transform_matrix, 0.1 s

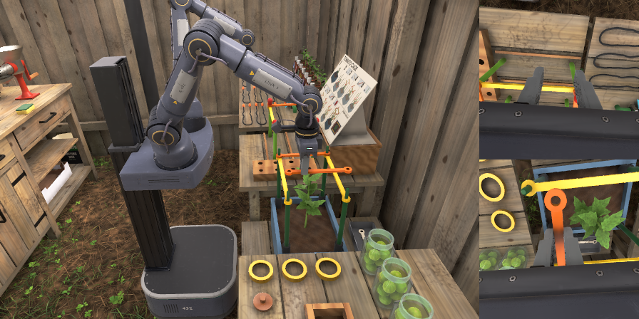R 500 -327 1008, -1 0 -100, 0 100 0, 12. L 338 333 1049, 0 0 -100, 0 100 0, 40. Base. Camera 343 -1137 1561, -4 85 -53, 100 1 -6
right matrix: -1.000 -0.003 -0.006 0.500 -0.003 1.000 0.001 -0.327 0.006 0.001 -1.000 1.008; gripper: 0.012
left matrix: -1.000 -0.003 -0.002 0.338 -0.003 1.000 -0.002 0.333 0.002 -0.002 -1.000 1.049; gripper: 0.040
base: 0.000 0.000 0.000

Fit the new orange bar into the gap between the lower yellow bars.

right matrix: -1.000 -0.008 -0.006 0.495 -0.008 1.000 0.001 -0.362 0.006 0.001 -1.000 0.997; gripper: 0.000
left matrix: -1.000 -0.003 -0.002 0.337 -0.003 1.000 0.000 0.333 0.002 0.000 -1.000 1.049
